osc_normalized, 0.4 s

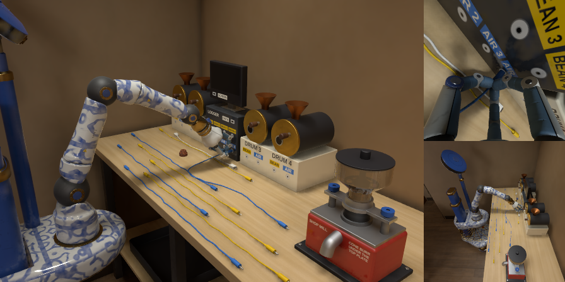R 666 -29 41, 67 0 -74, 32 -90 30, 0, tips 0 -10 133, 4 2 130, -9 5 134. Base. Camera -170 -1165 599, 52 78 -34, 83 -56 -1

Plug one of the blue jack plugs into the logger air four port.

[-0.047, -0.002, 0.001, 0.000, 0.000, 0.000, 1.00, 0.000, -0.031, 0.019, 0.030, 0.019, 0.024, -0.037, 0.019, 0.032, 0.003, 0.000, 0.000]
